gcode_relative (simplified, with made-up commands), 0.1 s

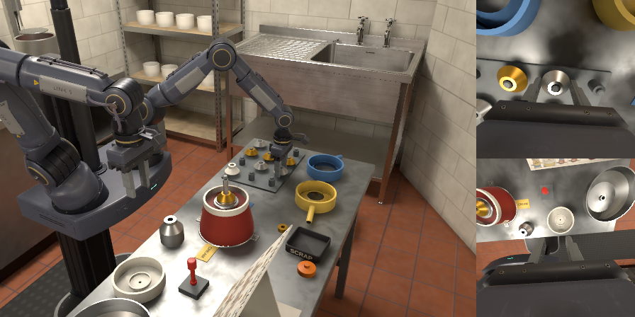R 402 -229 316, 0 0 -100, 1 -100 0, 40. L 504 431 32, 0 -1 -100, 1 -100 1, 57. Base. Camera 977 -809 839, -41 77 -50, 88 47 -1

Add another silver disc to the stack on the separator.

T2 G91 G1 X0.0 Y-0.1 Z8.3 A0.0 B0.0 C0.0 S52.3
